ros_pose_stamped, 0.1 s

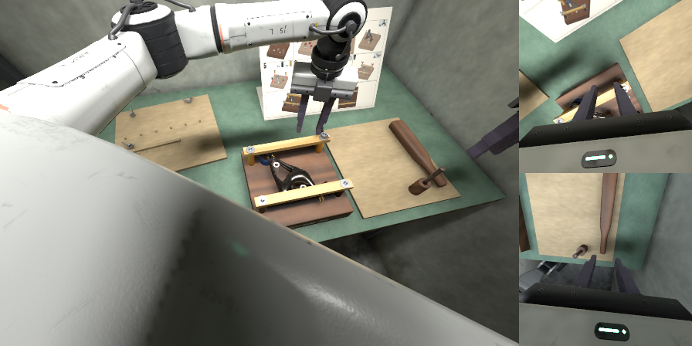R 629 -298 163, 0 0 -100, 61 -79 0, 44. L 538 94 128, 0 0 -100, 31 -95 0, 40. Base. Head 28 59. Camera 130 31 540, 46 24 -86, 46 -89 0
right_pose: {position: {x: 0.6293, y: -0.2980, z: 0.1629}, orientation: {x: 0.946, y: 0.324, z: -0.002, w: 0.002}}
right_gripper: {position: 0.0440}
left_pose: {position: {x: 0.5380, y: 0.0939, z: 0.1281}, orientation: {x: 0.987, y: 0.159, z: -0.001, w: 0.001}}
left_gripper: {position: 0.0400}
base: {forward: 0.0000, left: 0.0000, turn_left: 0.000}
head: {pan: 0.483, tilt: 1.030}

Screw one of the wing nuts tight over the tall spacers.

right_pose: {position: {x: 0.6295, y: -0.2980, z: 0.1627}, orientation: {x: 0.946, y: 0.324, z: -0.002, w: 0.002}}
left_pose: {position: {x: 0.5516, y: 0.0808, z: 0.1281}, orientation: {x: 0.970, y: 0.245, z: 0.000, w: 0.001}}
base: {forward: 0.0001, left: 0.0001, turn_left: 0.000}
